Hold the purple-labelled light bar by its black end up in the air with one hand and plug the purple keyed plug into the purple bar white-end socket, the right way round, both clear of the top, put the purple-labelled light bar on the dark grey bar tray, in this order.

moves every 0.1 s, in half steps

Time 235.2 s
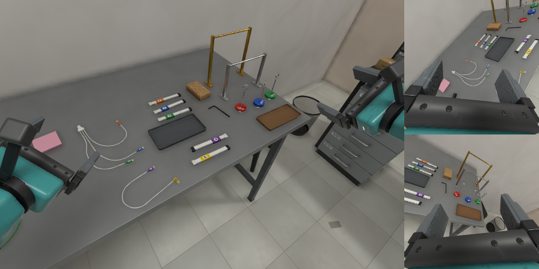C547 R577561347459519589563436543094 L441569309514525596579556474094

R500500500500500500492 L500500500500500500497
R488510504498508504500 L502508503496502501500
R471524511492520510485 L505520507490502500495
R459534514489528515500 L505528511486504498500
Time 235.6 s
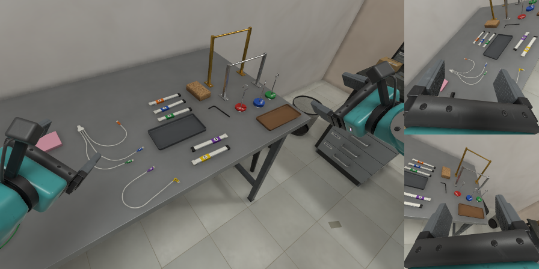C547 R573564348467521592570441539078 L442572310515530594579554470088

R456534514487530516492 L505528511484504499497
R454536515487530516500 L507530510484504499500
R456536514489530515492 L507530510484504499497
R456536514489530515500 L505528511486504500500
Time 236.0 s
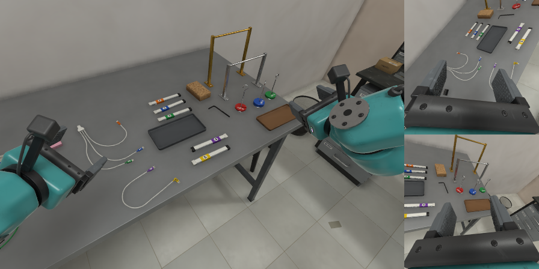C547 R563572351485526595585453526062 L443578313518540590578550462082

R456536514489530515492 L507528510486504500497
R456536514489530515500 L507530510484504499500
R456536514487530516492 L507530510486504498497
R458536513487530516500 L507530510486504498500
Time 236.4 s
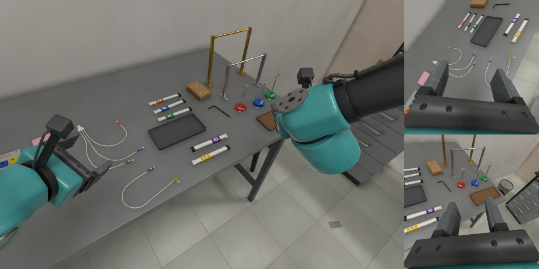C547 R554580354504535594594466509046 L444585315522549584577544454076

R456538514489530515492 L507528510484504499497
R456538511489530515500 L507526510484504499500
R455536512489530515492 L507530510484504499497
R455536512490530517500 L507530510486504500500
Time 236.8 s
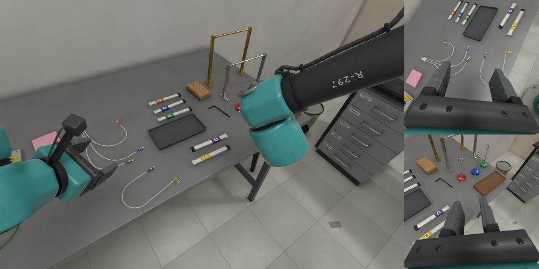C547 R544588357520544588597477489030 L446591317525558577576538447070

R455538512488530518497 L507530510486504500497
R456536511487530516500 L507528510484504499500
R456536511489530515500 L507528510484504499497
R454538511489530515500 L507528510484504499500
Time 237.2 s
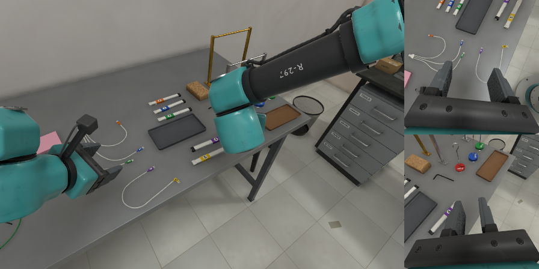C547 R535595359532553578595486471027 L447597319528565570575531441064

R454538511487528516500 L507528510484504499497
R454536511488528518500 L506528508486504500500
R455536509490530517500 L507530507486504500497
R454538511489530515500 L507530510484504499500
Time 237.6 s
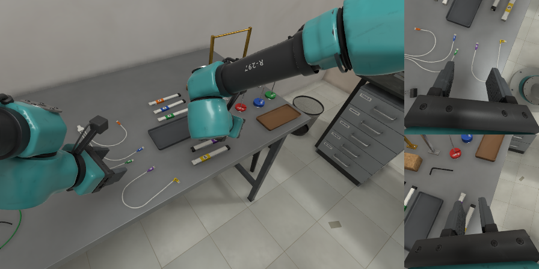C547 R524604361542565563585495448027 L449604321531574560573523435058

R454538511489530515500 L507528510484504499496
R454540511488530518500 L506528508487504499500
R453540509488528518500 L506528508487504499497
R453540509489528515500 L507528510484504499500
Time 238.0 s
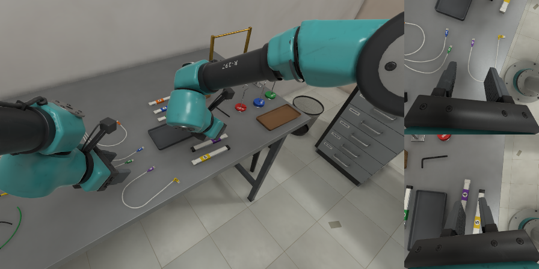C547 R513613363545576547572499431027 L450610323533579551571515431051

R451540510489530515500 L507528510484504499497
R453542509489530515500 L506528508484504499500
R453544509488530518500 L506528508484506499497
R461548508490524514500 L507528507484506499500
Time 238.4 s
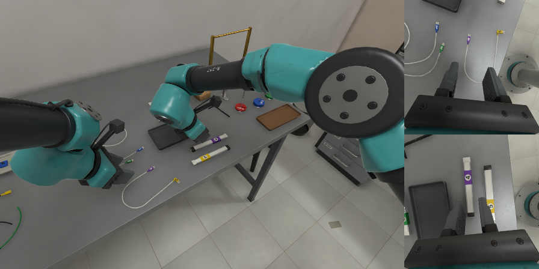C547 R503622365545585529554500416027 L451616325536584540568505427045

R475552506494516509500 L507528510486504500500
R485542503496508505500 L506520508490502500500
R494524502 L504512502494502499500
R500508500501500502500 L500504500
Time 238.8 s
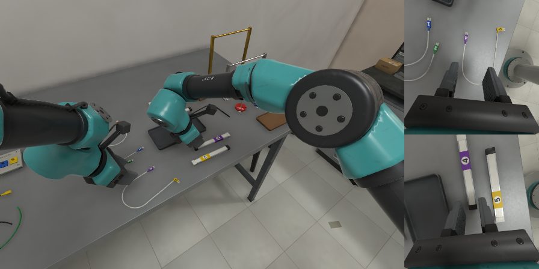C547 R500629366544587525550500413027 L452620326537587533567500425045

hold
hold
hold
R525500514500498500500
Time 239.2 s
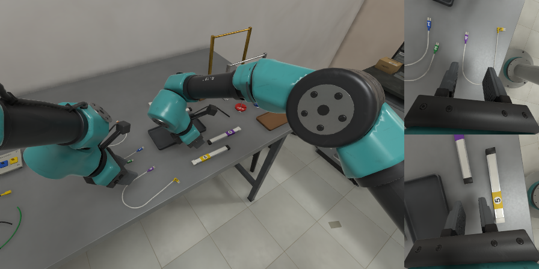C547 R501629366543587525550500414027 L452620326537587534567500425045

R548502530500496500500
R561502538500496500500
R556502534500496500500
R538500522500496500500
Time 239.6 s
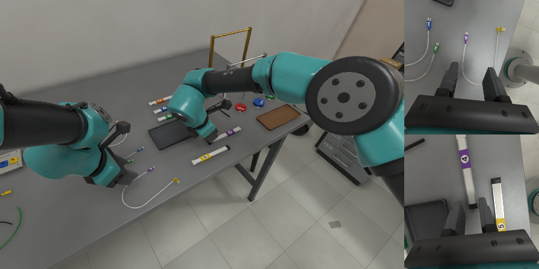C547 R513630374542587526553500415027 L452620326537586534567500425045

R516502508
R505500504
hold
hold
hold
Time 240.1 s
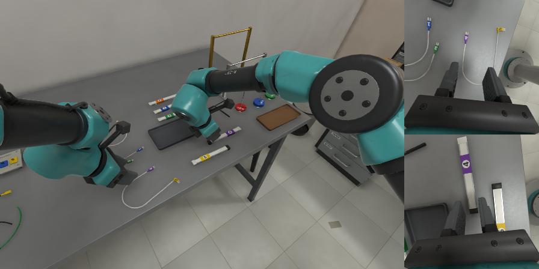C547 R514630374542587527553500415027 L452620326537587534567500425045

R501514502
R502528503
R503530500
R500524500
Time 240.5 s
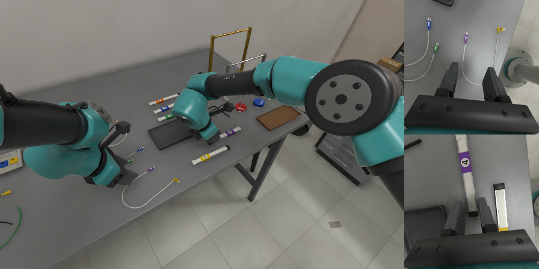C547 R514634375542587527553500415027 L452620326537587534567500425045

R500514500
R500506500
hold
R500502500500500500473
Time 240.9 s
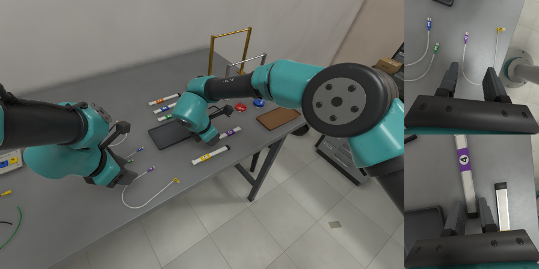C547 R514636375542587527553500415027 L452620326537587534567500425045

hold
hold
hold
hold
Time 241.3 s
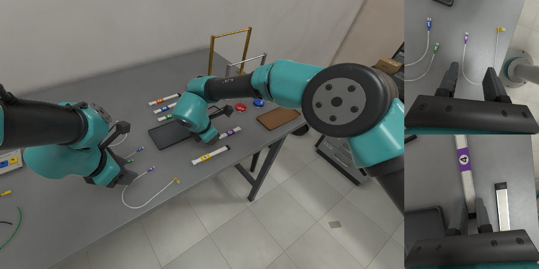C547 R514636375542587527553500415017 L452620326537587534567500425045

hold
R500472500 L524508534500500500484
R499446498501496502500 L550518568500500500483
R497450495509486509500 L560526578
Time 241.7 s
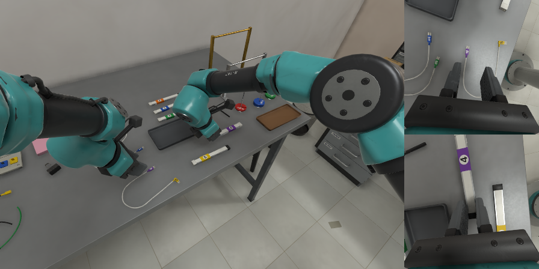C547 R515631375542587528554501416017 L458622333537587533567500425036

R492470489513476515500 L550528568
R490480485513472518500 L535538546500500500500
R488484484514472520500 L519546523
R490490482511474519500 L506536508
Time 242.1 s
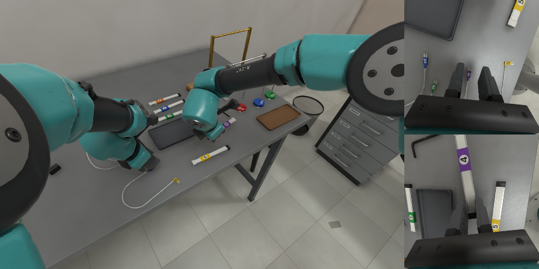C547 R512625371521587544570519431017 L465631344537587533567500425028

R492492486508478519500 L501516502
R494494492505486514500
R497496495503492508500
L500502500
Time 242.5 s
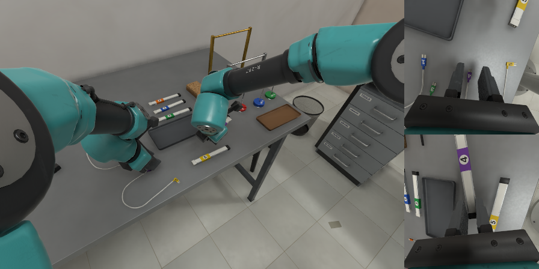C547 R511624369509587549574527439017 L465632344537587533567500425028

hold
hold
hold
L499514498500502500490
L499526498
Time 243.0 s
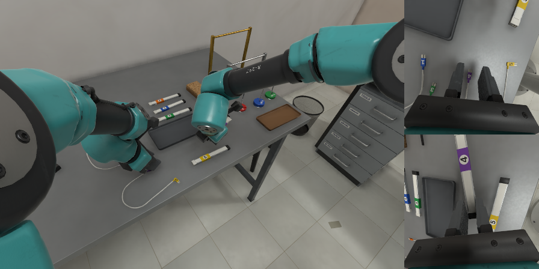C547 R511624369509587549574527439017 L465633344537587533566500425025

L499528498500502500500
L500520500
L500514500
L500508500
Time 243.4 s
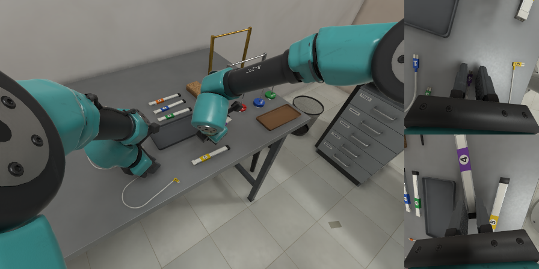C547 R511624369509587549574527439017 L465638344538587533565500424018

hold
L500502500500500500482
hold
hold
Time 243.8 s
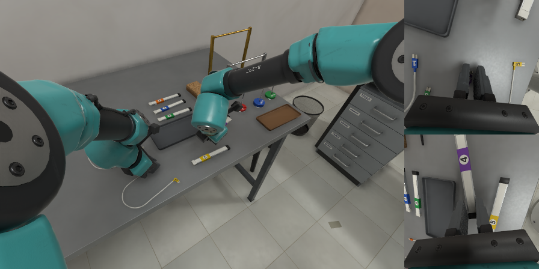C547 R511624369509587549574527439017 L465638344538587533566500424007

hold
hold
hold
R494496487501490509500 L498478501
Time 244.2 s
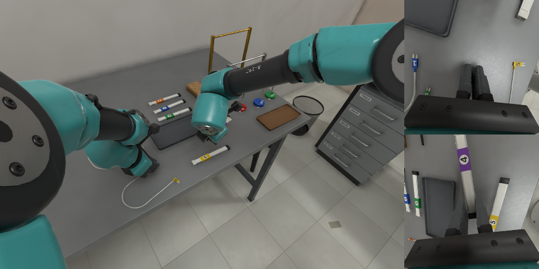C547 R511624369508587549575528439017 L465638344538587533566500424007

R486492473504478519500 L498456501504502499500
R483488468504474527500 L497456500514508500500
R481490467501476526500 L496472498523514498500
R484488467501476526500 L493478497528518498500
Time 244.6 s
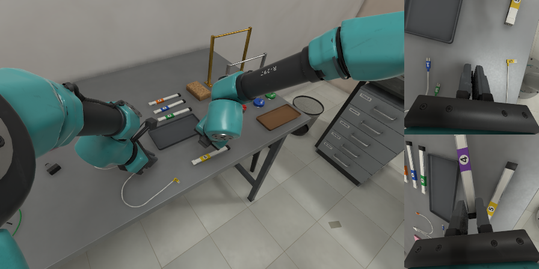C547 R507622362483585550578543454017 L464630344541582540560509420007

R484488467501476526500 L492482499528518498500
R483488465500478527500 L494484499527518496500
R481488467500478527500 L493486497527518496500
R483488465500478527500 L493488497528518498500
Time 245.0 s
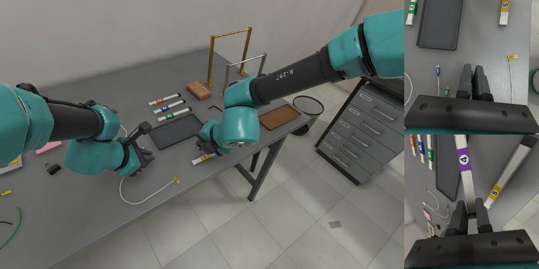C547 R504620355461580546575556466017 L463627343547573549551523417007

R483488465498478528500 L493488497528518498500
R485488464495478528500 L495488496527518496500
R485490464495478528500 L493488497529518496500
R485488464495478528500 L493488497529518496500
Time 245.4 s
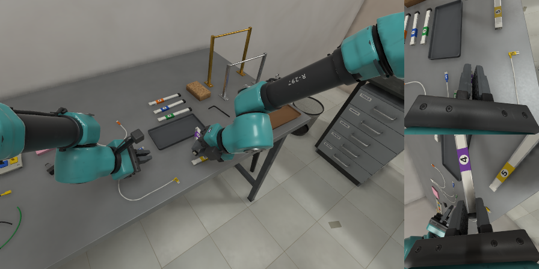C547 R500617347436569534565572477017 L462624343557559557539542418007

R485488464495478528500 L493488497528518498500
R485488464494478529500 L495488496527516496500
R486488463492478527500 L495490496527516496500
R487486465492478527500 L494490495528518498500
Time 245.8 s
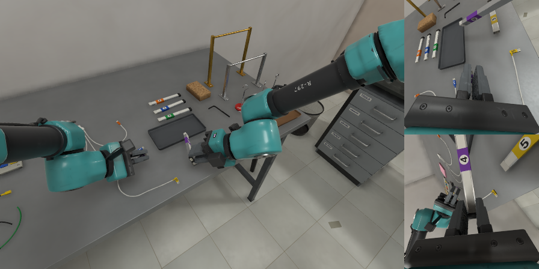C547 R497614338419555518553583483017 L461621342565546560530558424007

R487486465491478526500 L494488495528518498500
R487488465491478526500 L494488495528518498500
R487488465490478527500 L494490495528518498500
R489488466490478527500 L495490496527518496500
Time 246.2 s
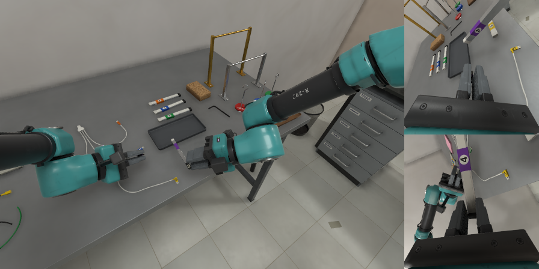C547 R494611331408539500538591484017 L459618341574532559521573434007

R489486466491478526500 L495490493527518496500
R489486466491478526500 L493490493528516498500
R489486466491476526500 L495490493528516498500
R489486466490476524500 L495488493528518498500
